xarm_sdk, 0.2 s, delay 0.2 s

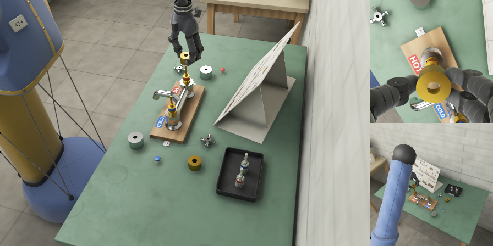R 757 7 205, 0 0 -100, 83 -56 0, 32, tips 0 -27 175, 15 28 177, -15 27 177. Base. Camera 977 -978 894, -16 67 -72, 98 20 -3
arm.set_servo_cartesian([757.3, 7.1, 205.0, 179.9, -0.1, 55.8])
arm.set_gripper_position(179)
arm.move_thumb(0.0, -27.2, 175.2)
arm.move_index(15.2, 27.7, 177.4)
arm.move_middle(-15.2, 27.0, 177.5)
base.move(0.0, 0.0, 0.0)

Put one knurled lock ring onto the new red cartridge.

arm.set_servo_cartesian([756.2, 8.1, 193.8, 179.9, -0.1, 55.8])
arm.set_gripper_position(96)
arm.move_thumb(0.0, -2.6, 165.5)
arm.move_index(15.2, 6.9, 170.5)
arm.move_middle(-15.2, 7.3, 171.3)
